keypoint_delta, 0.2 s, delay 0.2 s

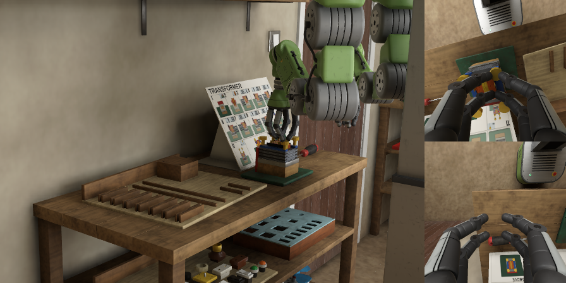R 489 401 2097, 0 100 0, -59 0 -81, 22, tips 18 -19 147, 18 19 147, -18 19 147, -18 -19 146. L 225 397 1828, 0 100 -1, -78 0 -62, 9, tips 19 12 146, 18 -13 146, -18 -6 143, -18 6 144. Base. Camera 536, 0 22 97, 100 -2 0

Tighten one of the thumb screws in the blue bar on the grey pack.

R500500500502500504497500497t500499500i500500500m500500500r500500501 L510501504503500517498500483t499490496i500513494m500507497r500493497 B500500500
